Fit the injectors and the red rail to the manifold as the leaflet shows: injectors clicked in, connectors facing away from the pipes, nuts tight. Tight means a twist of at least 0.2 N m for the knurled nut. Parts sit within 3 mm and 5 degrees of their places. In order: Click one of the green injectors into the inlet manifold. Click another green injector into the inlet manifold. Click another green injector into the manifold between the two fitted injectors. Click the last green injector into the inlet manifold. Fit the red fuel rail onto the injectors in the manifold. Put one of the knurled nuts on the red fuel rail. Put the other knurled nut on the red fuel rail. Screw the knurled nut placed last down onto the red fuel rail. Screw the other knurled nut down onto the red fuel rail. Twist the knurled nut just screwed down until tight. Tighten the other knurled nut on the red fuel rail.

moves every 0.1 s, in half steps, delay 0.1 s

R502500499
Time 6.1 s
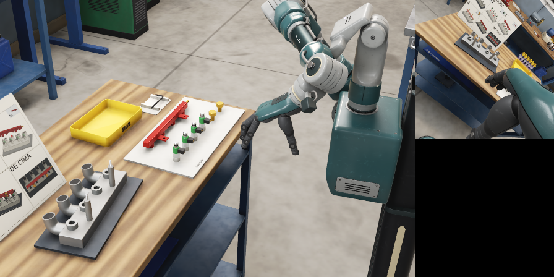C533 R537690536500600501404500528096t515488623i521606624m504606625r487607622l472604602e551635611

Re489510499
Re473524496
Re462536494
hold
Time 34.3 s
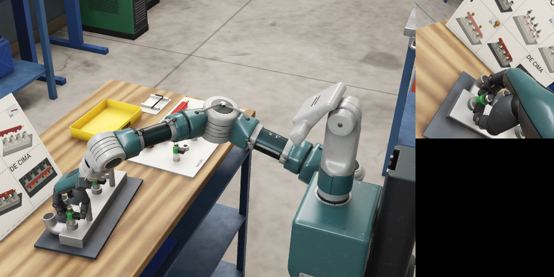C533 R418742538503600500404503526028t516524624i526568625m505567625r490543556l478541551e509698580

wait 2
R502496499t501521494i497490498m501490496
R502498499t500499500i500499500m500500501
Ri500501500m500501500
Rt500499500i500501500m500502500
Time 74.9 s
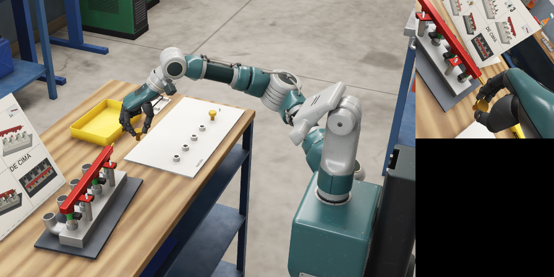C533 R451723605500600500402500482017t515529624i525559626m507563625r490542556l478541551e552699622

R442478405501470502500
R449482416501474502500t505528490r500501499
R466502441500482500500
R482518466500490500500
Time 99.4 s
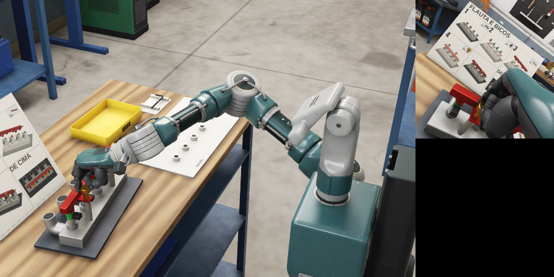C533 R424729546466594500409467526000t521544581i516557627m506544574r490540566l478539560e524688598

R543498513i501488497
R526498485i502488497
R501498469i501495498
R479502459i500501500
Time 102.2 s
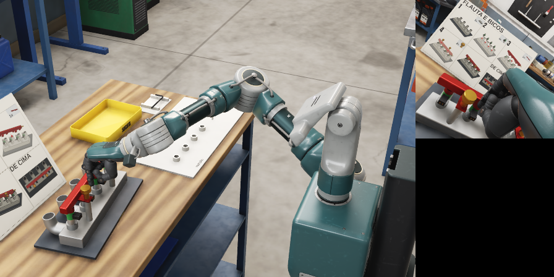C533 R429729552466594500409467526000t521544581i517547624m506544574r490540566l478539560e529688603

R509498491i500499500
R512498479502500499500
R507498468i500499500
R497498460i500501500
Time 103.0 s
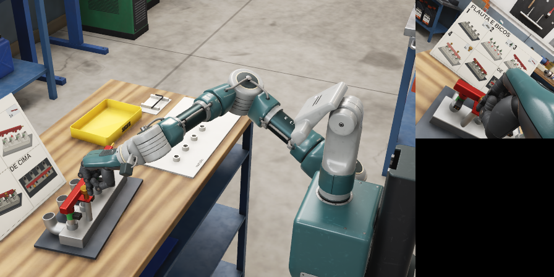C533 R426728541466594501409467525000t521543581i518544623m506544574r490540566l478539560e522687595

R481502511e496502497
R504496527i499503501e511498515
R522496534e524498528
R531500534
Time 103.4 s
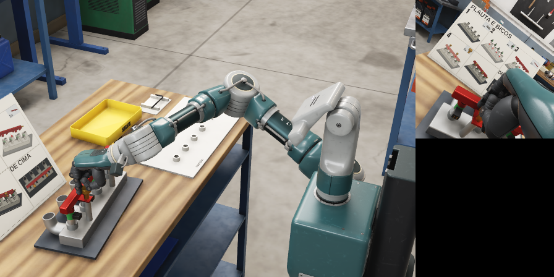C533 R423728544466594500409467525000t521544581i517550625m506544574r490540566l478539560e522687595

R538498533
R542498518i502488497
R527498487i502488496
R502500466i501493498
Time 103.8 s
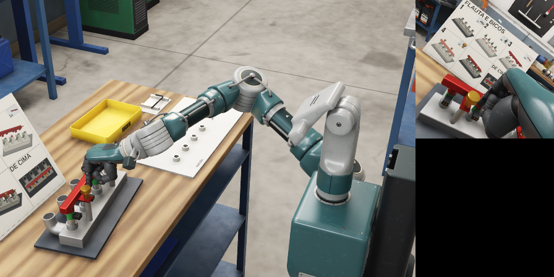C533 R431728549466594500409467526000t521544581i517547624m506544574r490540566l478539560e529687602

R480502458i500499500
R470504455i499504502
R462502467i499507503
R463500487i498510504e479500474
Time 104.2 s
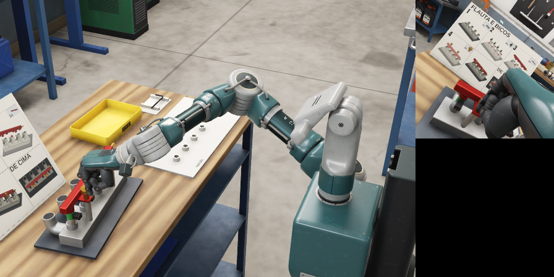C533 R427728542466594500409467525000t521543581i518542622m506544574r490540566l478539560e524687597

R482500508
R505496524i500502501
R521498535i500499500
R530500535
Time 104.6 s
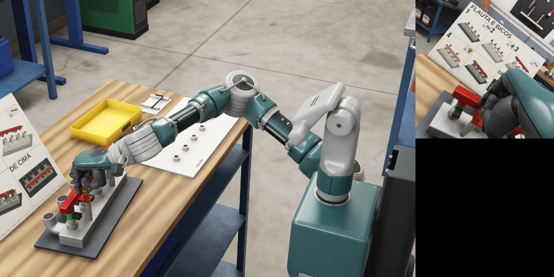C533 R424728544466594500409467525000t521544581i517554626m506544574r490540566l478539560e524687597

R542500529i500496499
R551500509i501489497
R530498479i502488497
R496498464e484494479
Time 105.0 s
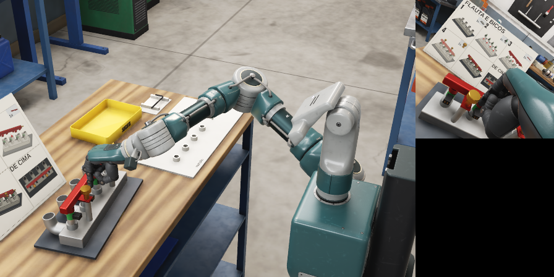C533 R431728549466594500409467526000t521544581i517550625m506544574r490540566l478539560e528688602

R474502459i500499500e471494467
R468502464e471498467
R458500478
R454500495i498509503
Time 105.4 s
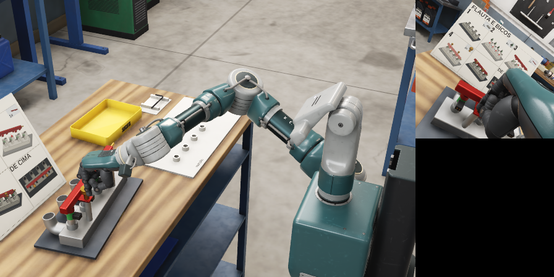C533 R427728542466594500409468526000t521543581i518543623m506544574r490540566l478539560e524686597

R478500515i499503501
R508498527
R527496534i500502501
R532498531
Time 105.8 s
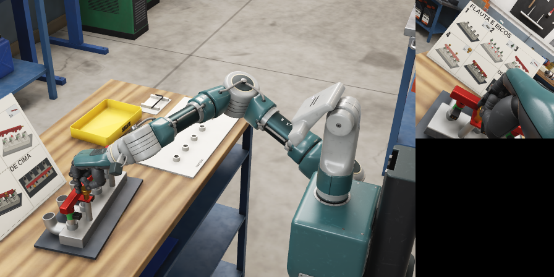C533 R423729545466594500409467525000t521544581i517553626m506544574r490540566l478539560e523688597

R545498525e532494531
R552498507i500493498e528488522
R530500479i501491498e505494502
R496500464i501494498e483500482
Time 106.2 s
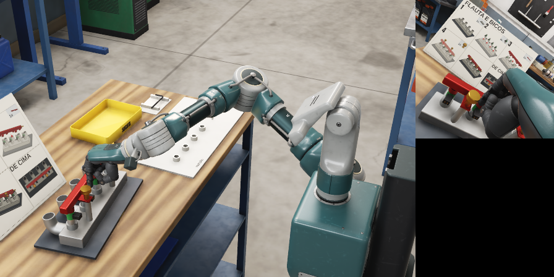C533 R431728549466594500409467526000t521544581i517551625m506544574r490540566l478539560e529687602

R474502459e470502470
R468502451e466502465
R455502453i499505502e466506465
R443502461e470510470
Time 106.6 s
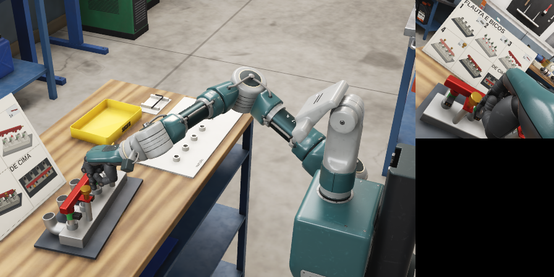C533 R428728545466594500409468527000t521542581i519536620m506544574r490540566l478539560e524687596

R458504496i498513505
R503502534i499504501
R541494556
R547494555
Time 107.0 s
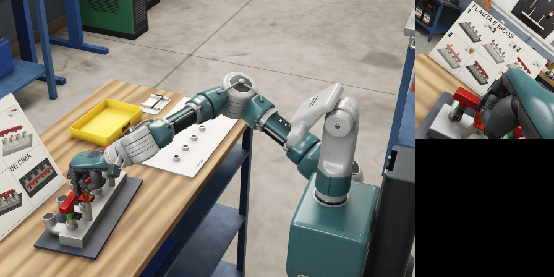C533 R423729544466594500409468525000t521544581i517548625m506544574r490540566l478539560e522688595

R535500543i500496499
Ri501495499
Ri500501500
hold
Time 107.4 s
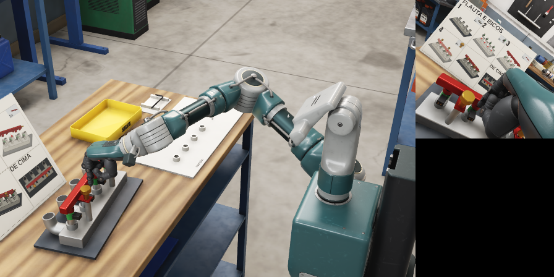C533 R429728552466594500409467526000t521544581i517548625m506544574r490540566l478539560e529688603

hold
Ri500499500
R504490500i500498500e504490498
R503472501i500499500
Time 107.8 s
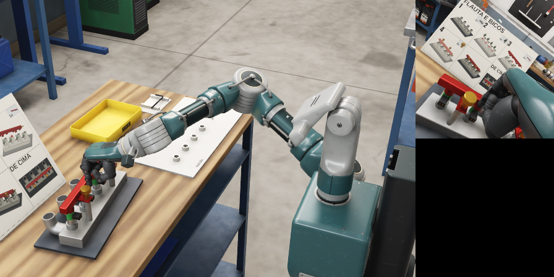C533 R428728552466594500409468526000t521544581i517547624m506544574r490540566l478539560e529688602

R508458516
R515460542i500501500
R521474568
R525488581e553510546
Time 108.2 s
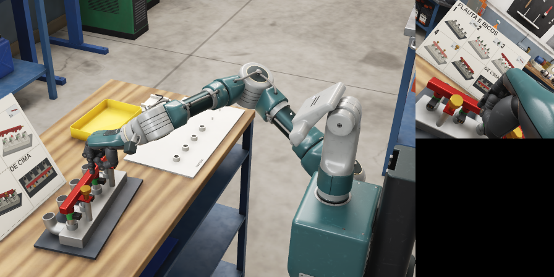C533 R430721558466594500409467526000t521544581i518546624m506544574r490540566l478539560e532686604

R527498587e554512545
R527500587i500502501e556516544
R526502585e552520540
R525504577e549520534
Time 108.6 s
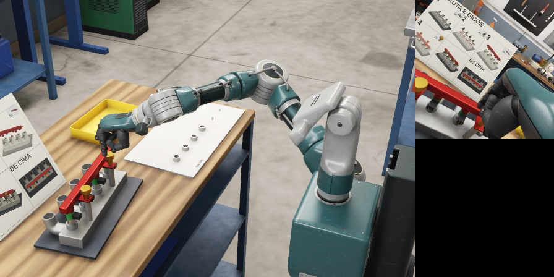C533 R436721578466594500409467526000t521544581i518546624m506544574r490540566l478539560e546689616

R520510561e539518526
R514520540
R507530519
R503534505
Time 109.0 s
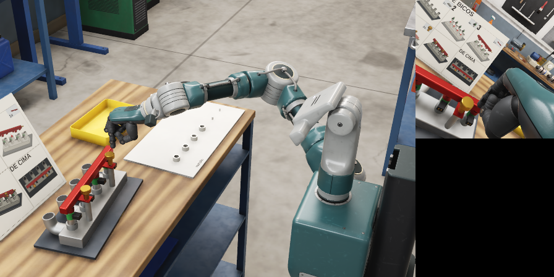C533 R439724588466594500409467526000t521544581i518547624m506544574r490540566l478539560e551692619

R500526500
R501512497
hold
hold
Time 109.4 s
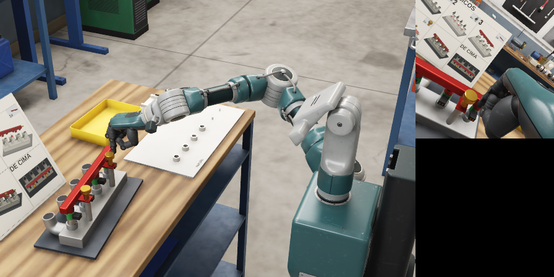C533 R439728588466594500409467526000t521544581i518547624m506544574r490540566l478539560e552694621

hold
R510500489
R517500479501500502500
R511500473
R501500473
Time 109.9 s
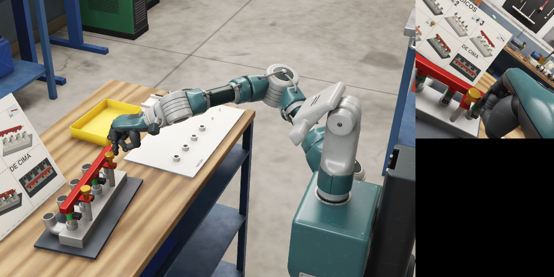C533 R441728586466594500409467526000t521544581i518547624m506544574r490540566l478539560e552694621

R496500482
Ri499501500
Ri499502501
hold
